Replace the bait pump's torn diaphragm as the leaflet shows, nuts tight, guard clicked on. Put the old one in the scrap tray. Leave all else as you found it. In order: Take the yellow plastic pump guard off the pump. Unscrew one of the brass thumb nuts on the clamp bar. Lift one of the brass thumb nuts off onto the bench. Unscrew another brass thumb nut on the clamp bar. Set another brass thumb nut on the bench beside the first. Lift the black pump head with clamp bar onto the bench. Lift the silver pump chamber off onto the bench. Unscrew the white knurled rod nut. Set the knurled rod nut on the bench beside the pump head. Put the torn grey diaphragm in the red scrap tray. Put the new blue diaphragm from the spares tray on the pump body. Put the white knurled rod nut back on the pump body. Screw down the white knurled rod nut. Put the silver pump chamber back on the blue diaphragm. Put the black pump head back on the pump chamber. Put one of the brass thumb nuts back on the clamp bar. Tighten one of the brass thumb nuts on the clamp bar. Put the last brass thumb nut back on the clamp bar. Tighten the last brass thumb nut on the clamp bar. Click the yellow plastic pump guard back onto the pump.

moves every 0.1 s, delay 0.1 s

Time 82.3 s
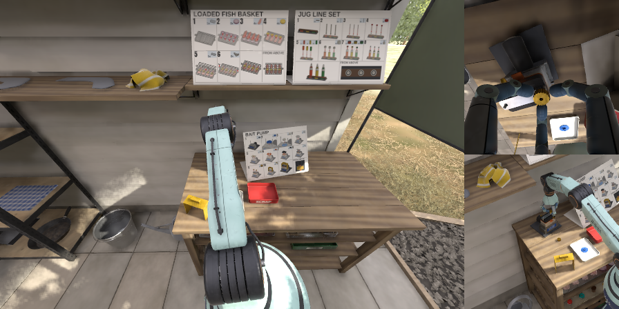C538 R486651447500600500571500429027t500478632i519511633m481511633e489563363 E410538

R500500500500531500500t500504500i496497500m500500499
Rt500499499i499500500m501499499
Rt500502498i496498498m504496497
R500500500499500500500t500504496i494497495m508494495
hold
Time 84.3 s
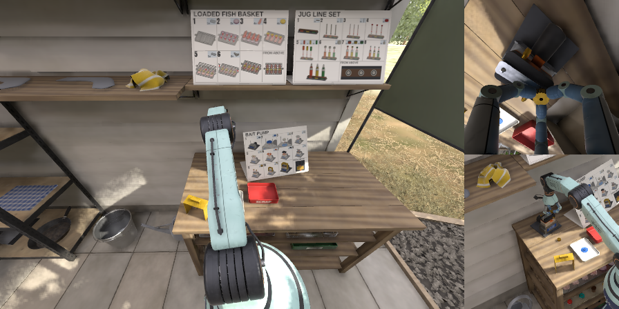C538 R486651447500600500590500544019t500482632i515508632m484509632e489563363 E410538

R501499500500448500500
R501499500500447500500
R501499500501448500500
R501499500501448501500
R501499501500447501500
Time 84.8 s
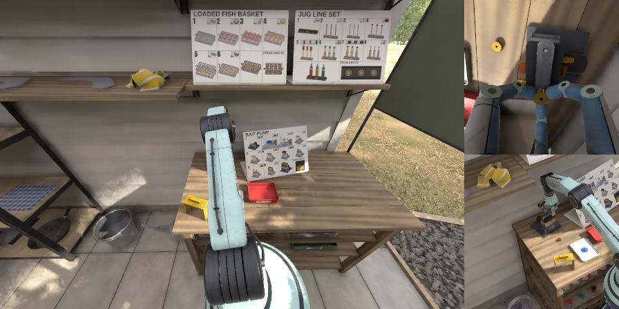C538 R486651447500600500513500599019t500482632i515508632m484509632e489563363 E410538

R501499501500447500500
R501499501500448500500
R501499501500447500500
R501499501500448500500
R501499501501448500500
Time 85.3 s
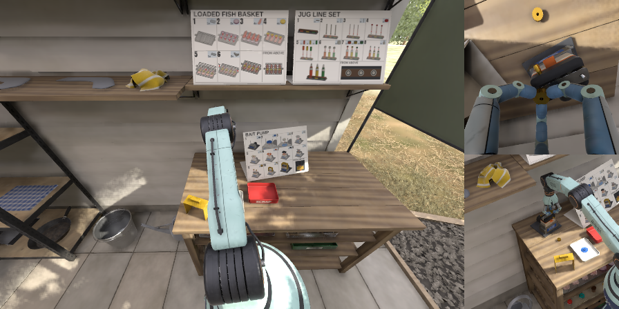C538 R486651447500600500424500565019t500482632i515508632m485509632e489563364 E410538

R501500501501448500500
R501500500500448500500i491495495m507495496
R500499501500447500500
R500498501500448500500
R500497500500452500500
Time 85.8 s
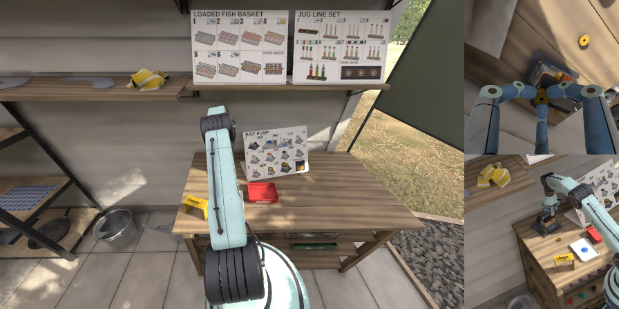C538 R486651447500600500404500472019t500483632i516508632m485510632e489563363 E410538

R500497500500469500500
Ri492496495m508494495
Rt500504498i493497496m506494496
Rt500503498i495498497m505495497
hold
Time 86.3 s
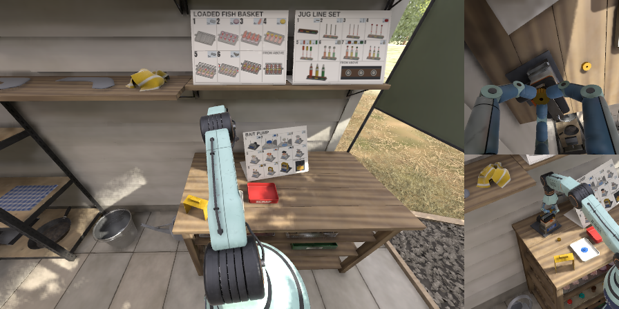C538 R486650447500600500427500432019t500482632i515508632m485509633e489563363 E410538

Rt500504498
R500501500
hold
hold
hold
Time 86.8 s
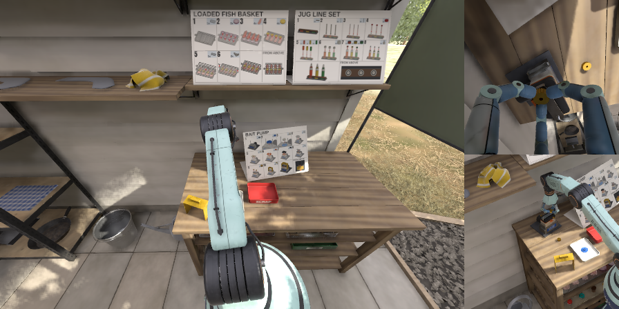C538 R486650447500600500427500432019t500482632i515508632m484509633e489563363 E410538

R500490500
R499481499500501500500
R497484493500510500500
R493493486500521500500
R487501477500534500500
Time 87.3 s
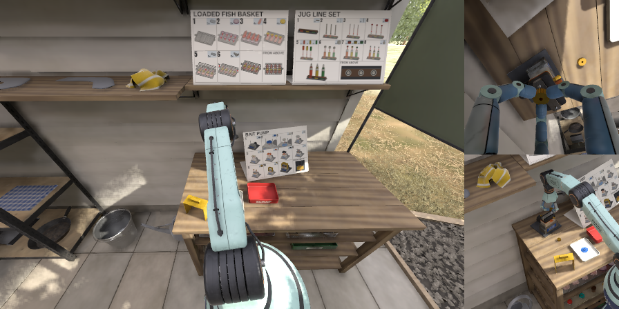C538 R485644445500600500420500440019t500482632i515508632m484509633e489559361 E410538

R483505471499545500500t500505497i494497496m507495495
R482507469499550500500t500506496i493496495m508494494
R483509470499551500500
R483513470500549500500
R482516470500549500500t500506497
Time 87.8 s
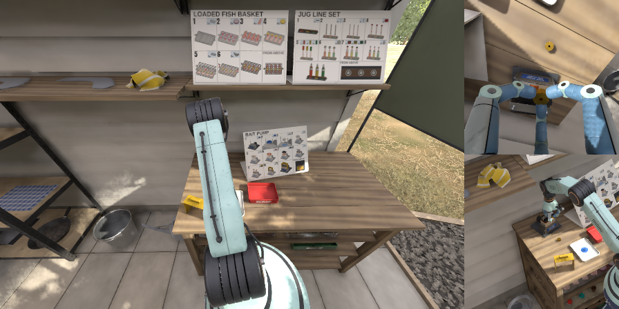C538 R477648430500600500402500520019t500482632i515508631m484508632e483548352 E410538

R482518470499549500500
R485520473499549500500
R487523476499549500500
R488525479499545500500
R491531485500528500500
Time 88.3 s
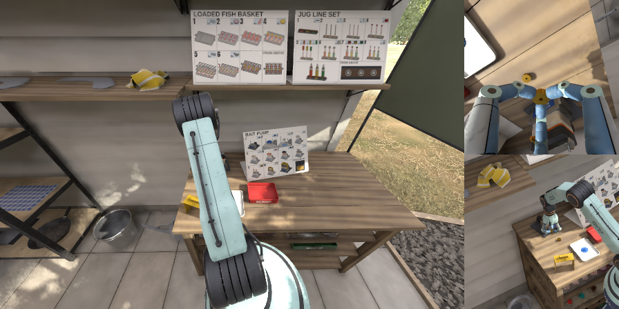C538 R468659415500600500457500590019t500482632i515508631m484508632e477543346 E410538

R496537492500509500500
R499541497
R500539500
R500529501
R499518500t500505498i495497497m506496496
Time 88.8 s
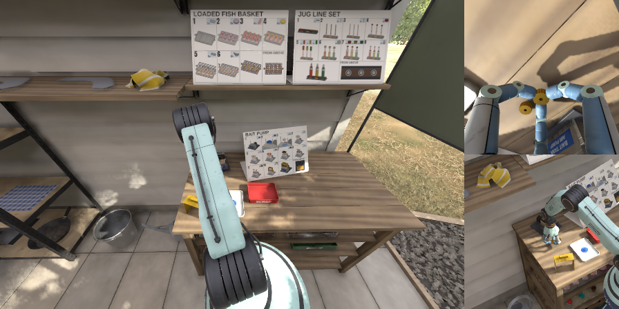C538 R466679412500600499472501596019t500482632i515508631m484508632e474552352 E410538

R499507500t500502499i498499499m502498499
Rt500499500i501501500m499500500
Rt500497500i503502500m497501500
R500501500500501500500t500496500i503502500m497502500
hold
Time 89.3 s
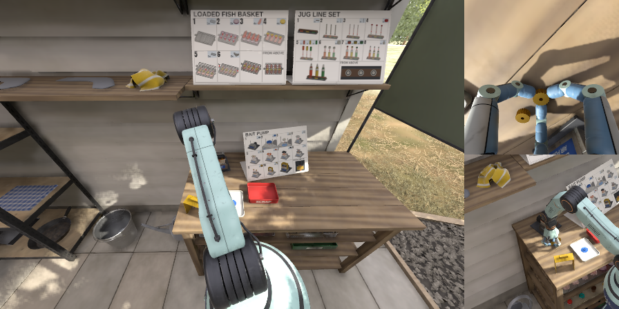C538 R466682412500600500472500596023t500480632i517509631m483509632e473554354 E410538

Rm498501501
Rm498501501
Rt500498501
Rm497501502
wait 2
R501490500t500488502i510506503m486508504
R501477500t500480510i520512514m472516515
R500462500t500467513i529517514m469519512
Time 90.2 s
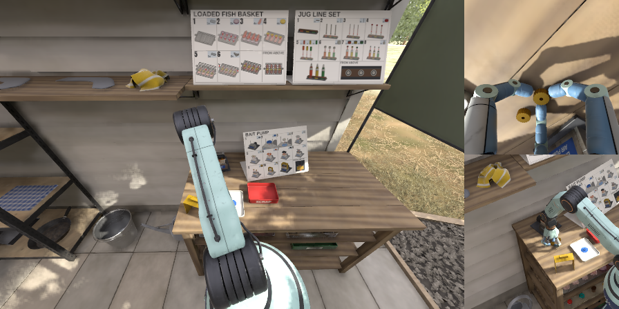C538 R466681412500600500472500596032t500475633i520511632m478512634e473553353 E410538

R500453499t500468511i528517510m473516508
R500449499t500479505i520512503m486509502
R501453500500499500500
R501462503500497500500
R501471505499494500500t500498499
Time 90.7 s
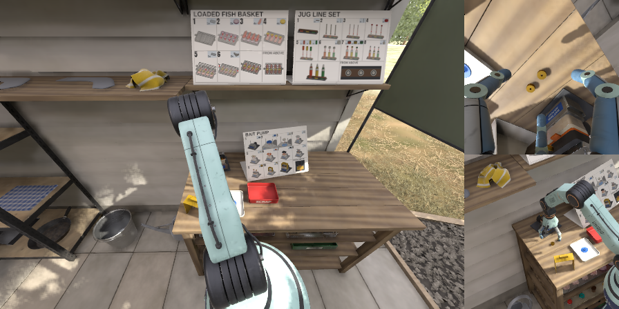C538 R466657412500600501472499596111t500437647i554531647m444532647e476540343 E410538

R502477509499491500500i501501500
R503480512500488500500t500499500
R504483515500487500500
R504486518500488500500
R505491521500487500500
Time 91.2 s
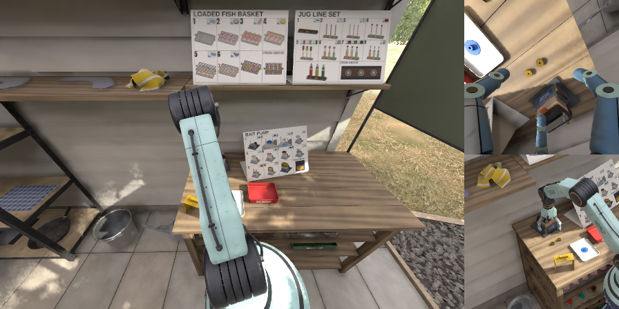C538 R468643417500600500455500589114t500435647i556532647m444532647e478538341 E410538

R505496523500485500500
R506499524500485500500
R506500524500486500500
R506500524501486500500
R506500524501486500500
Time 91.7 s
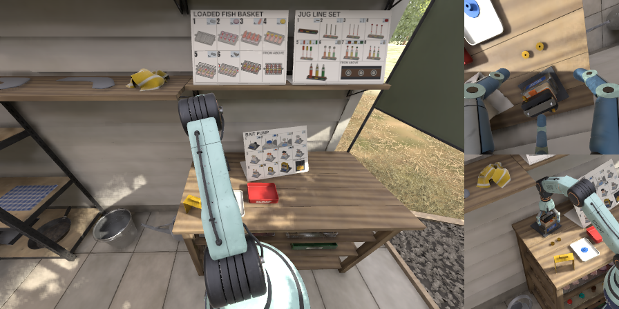C538 R471641429500600499433500575113t500435647i556532647m444533647e481545349 E410538

R506500524500487500500
R506500524500487500500
R506500524501487500500
R505501524501486500500
R505502524500485500500
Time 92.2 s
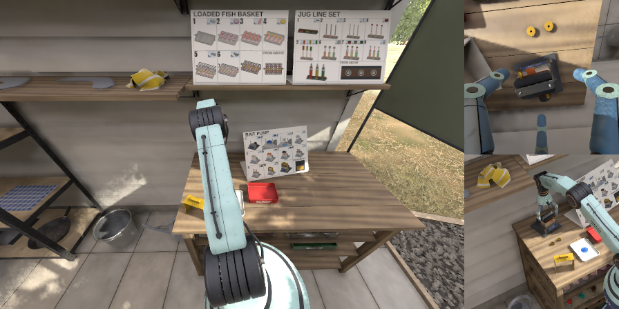C538 R474641442500600500416500555113t500435647i556532647m444533647e483556358 E410538

R506503523500484500500
R505508517501487500500
R503511511501490500500
R501508505
R500504502500498500500
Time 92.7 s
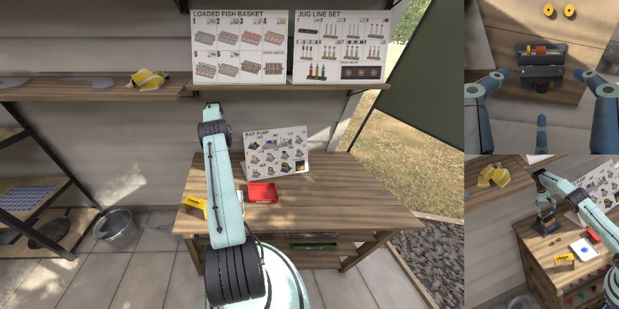C538 R476644452500600500405500532113t500435647i556532647m444533647e486571366 E410538

hold
hold
R499509500
R499518500
R499520500
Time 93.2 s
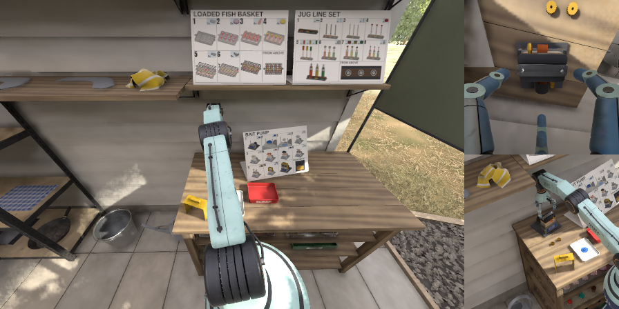C538 R476646453500600500405500531113t500435647i556532647m444533647e486572367 E410538

R500517500
R500510500
hold
hold
Rt500506500i495497500m505497500
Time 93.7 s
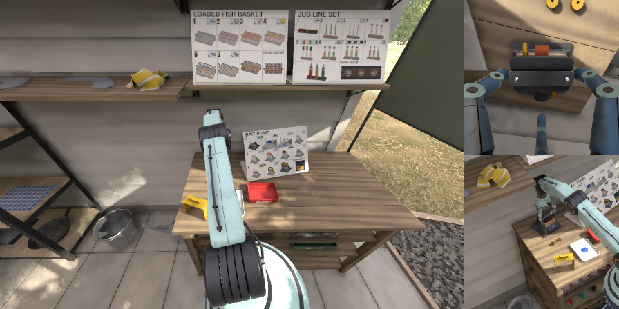C538 R476653453500600500405500531113t500435647i556532647m444533647e486575368 E410538

Rt500513500i490494500m510494500
Ri490494500m510494500
Rt500504500i490494500m510494500
Rt500496500i497497500m501499500
R500500500t500502500i491493500m506497500
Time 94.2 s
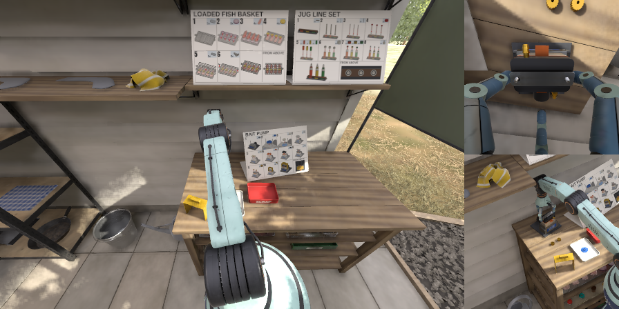C538 R476653453500600500405500531095t500442647i550530646m455526647e486574368 E410538

Rt500509500i486490499m511494499
Rt500512500i485490499m513493499
Rt500516500i481487498m514492498
Rt500518499i480485498m510494498
hold
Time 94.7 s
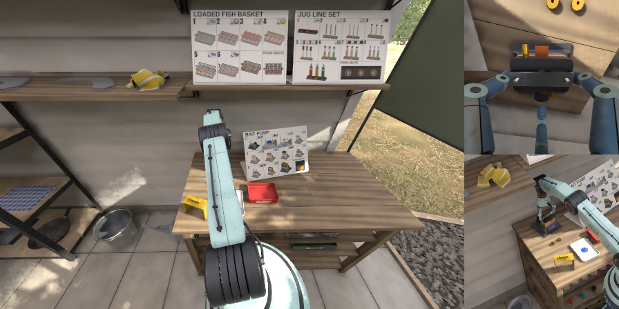C538 R476653453500600500405500530083t500443647i547529646m469518645e486574368 E410538

Rt500516498i481484497
R499500500500500501500
Rt500515499i481482497
R499500500501499500500
hold
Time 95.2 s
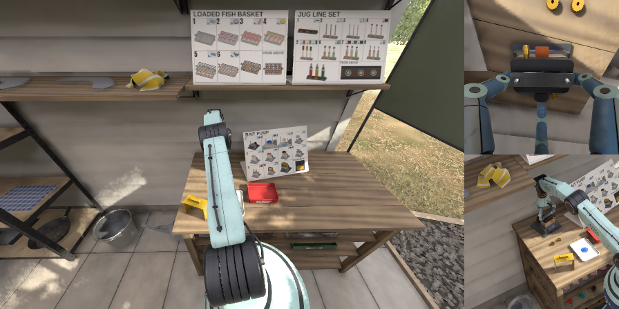C538 R476653452500600500405500530079t500444646i547530646m473515644e486574367 E410538

R500500500500499500500
R500500500i483481497
R500500499
R500500499500499500500
Ri484479497
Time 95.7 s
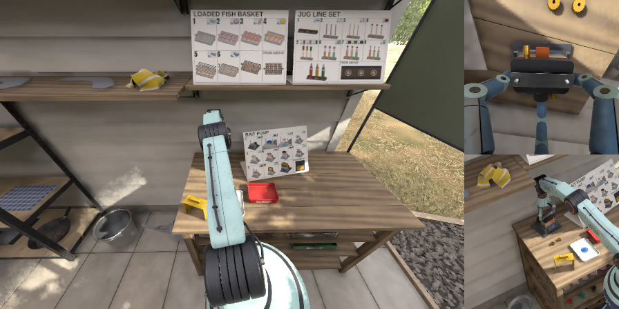C538 R476653452500600500404500528078t500444646i546531646m473515644e485573367 E410538

R500499500
R500496500
R500489500i485478497
R500481499
R500479499
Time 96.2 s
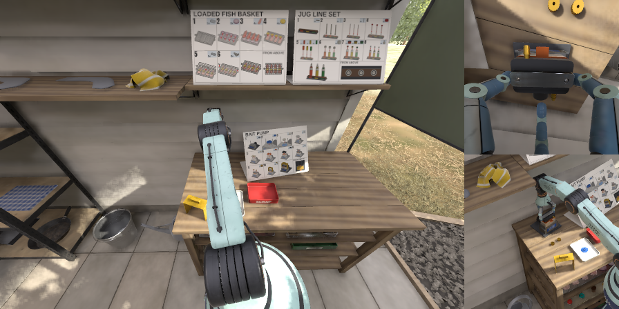C538 R476650452500600500404500528078t500444646i546530646m473515644e485572367 E410538

R500482500
R500490500i486478497
R500496500
hold
hold
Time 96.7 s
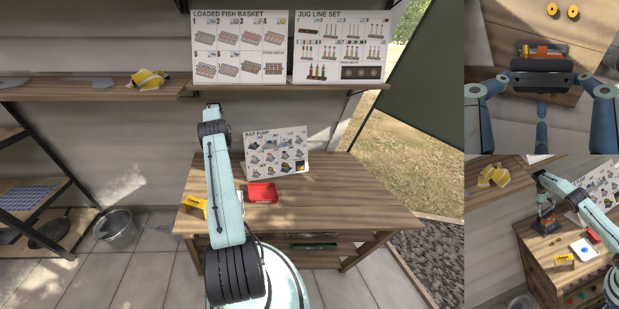C538 R476644452500600500404500528079t500443646i547529646m473515644e486570366 E410538

R500492499
R499486497
R498488492
R495494485
R492499475
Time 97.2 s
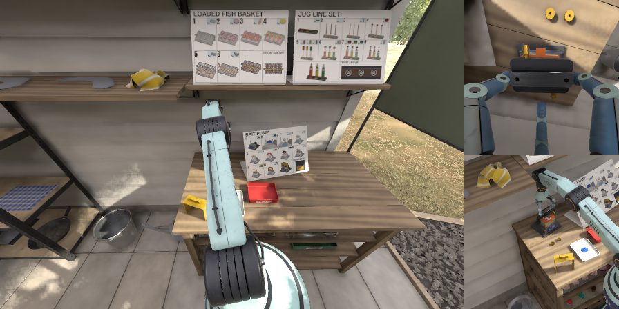C538 R476640450500600500404500528079t500443646i547529646m473515644e485566364 E410538

R490500466
R487501457
R485502453
R486502454
R488503458499499500500
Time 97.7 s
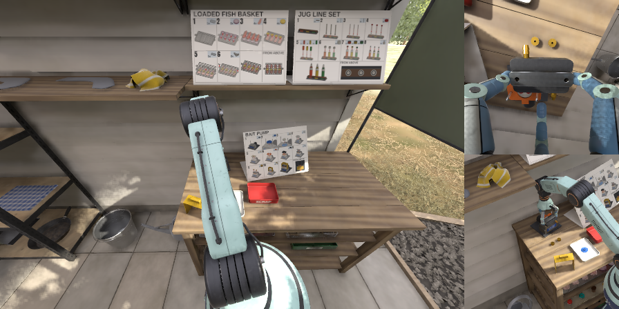C538 R469641429500600501404499528079t500443646i547529646m473515644e480547350 E410538

R490509466
R491518472
R491527474t499516499i487479498
R491535472
R491539471
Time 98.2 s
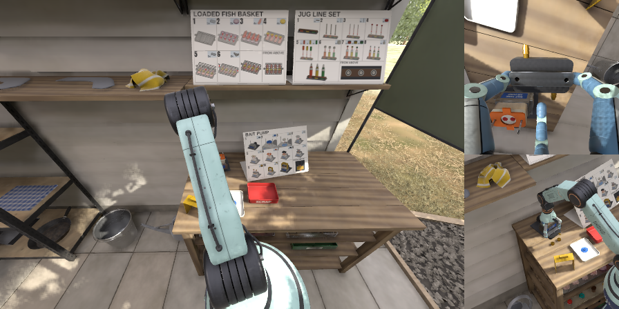C538 R463651412500600501404499527079t500443646i547529646m473515644e476538340 E410538

R491540471
R492535475
R494531479
R497527487
R498525494499500501500
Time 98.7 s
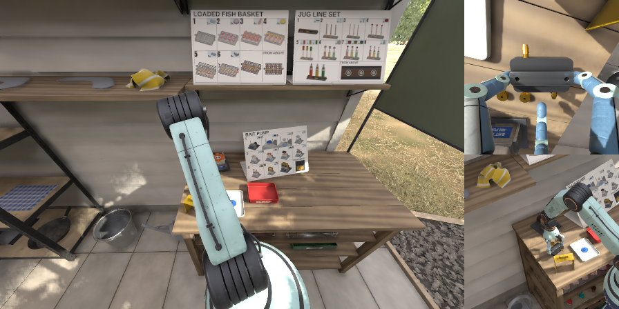C538 R459671398500600500404500527079t500443646i548528647m473515644e471541341 E410538

R499518499
R500512500t499512500i488485499
R500505501t500504500i496495500
Rt500499500i501500500m499500502
R500501501500501500500t500497500i503501500m497502502
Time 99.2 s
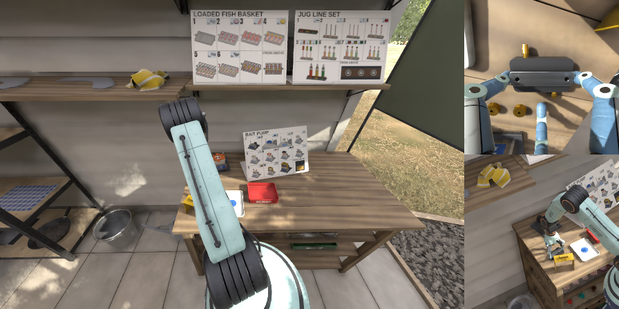C538 R459678398499600500404499527080t500443646i549529647m473515644e469546345 E410538

Rt500495500i504502500m495503502
R500501501500501501500t500488500i511506500m477513502
Rt500491500i509505500m476514501
R501500501500501500500t500498500i503501500m475515500
R500501501500502500500i498498500m479512498
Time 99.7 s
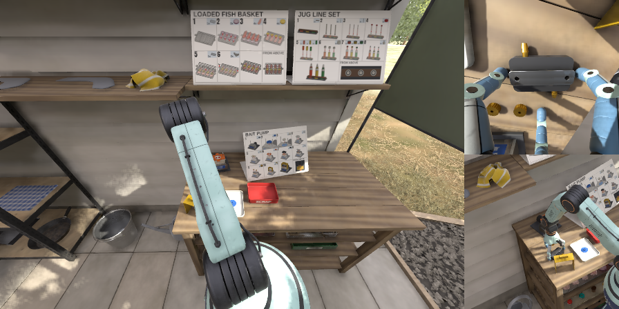C538 R459678398498600500404498528110t500431646i559535647m455526648e469546345 E410538

R500500501m485509497
Rm494503499
Rm502499500
Rm505497501
hold
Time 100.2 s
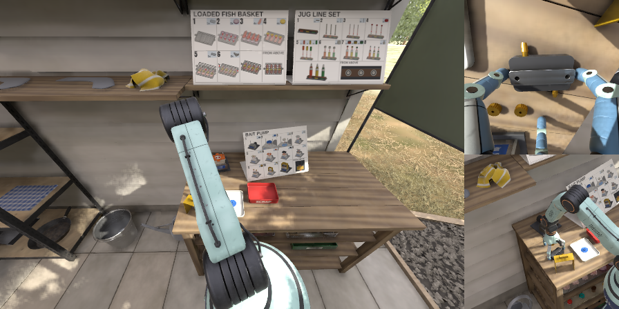C538 R459678398498600500405498530117t500435646i557533647m440535646e469546345 E410538

hold
R500491500
R500480500
R501473501500500499500
R502470505
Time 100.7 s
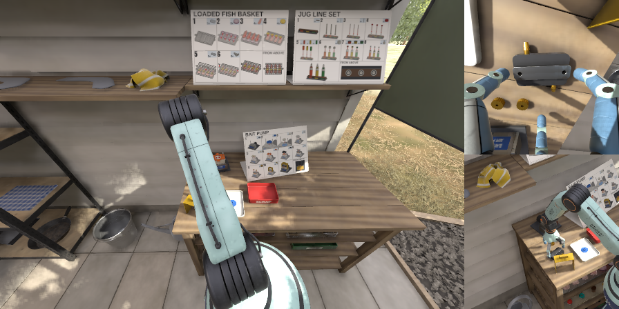C538 R459672398498600500404498530115t500435646i557532647m443533646e470544343 E410538

R504469514500501499500
R507469523
R509467529
R510465532
R511468536
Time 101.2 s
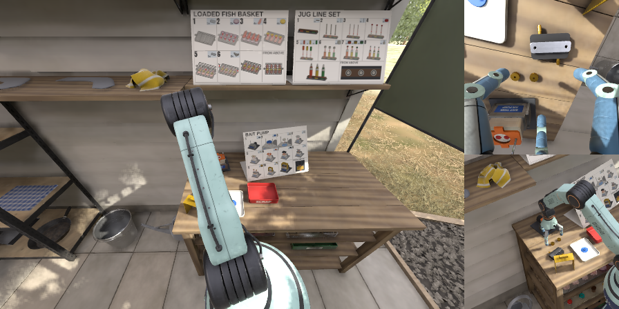C538 R463654409500600500405500530115t500435646i557532647m443533646e474539340 E410538

R512472540
R514480543
R515487547
R515494548
R515498548
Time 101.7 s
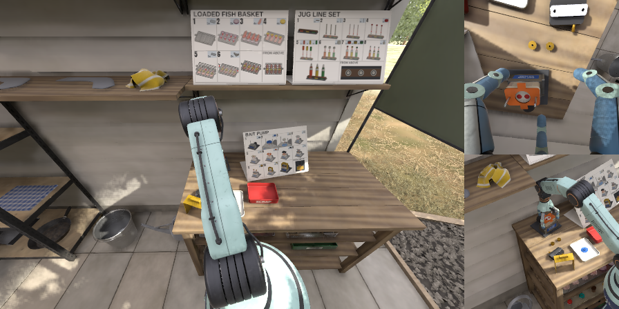C538 R470643432500600500405500531115t500435646i557532647m443533646e480546350 E410538

R513500545
R512502539
R508506527
R505508517
R502506508
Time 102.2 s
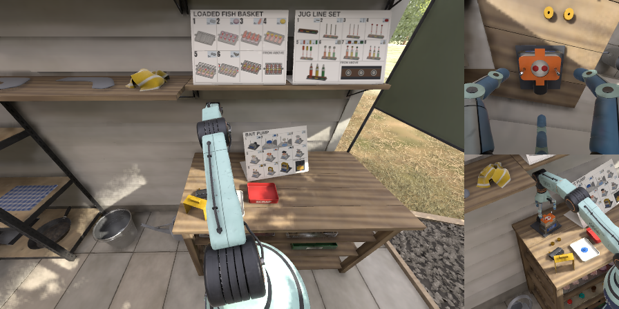C538 R476644451500600499405500531115t500435646i557532647m443533646e485568365 E410538

hold
hold
hold
R499511500
R499523500
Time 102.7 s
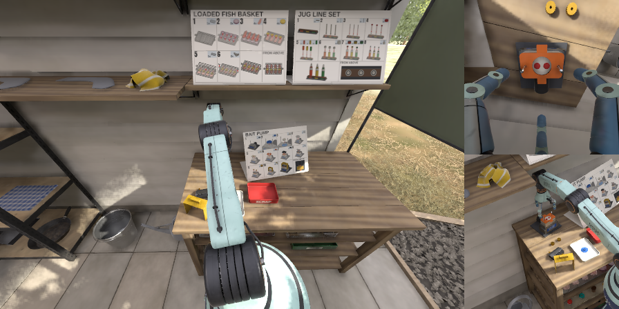C538 R476645453500600500405500531115t500435646i557532647m443533646e486572367 E410538

R500528500
R500527500500501500500
R500523500
R500519500t500505500i495498500m505497500
R500511500t500511500i490495500m511494500
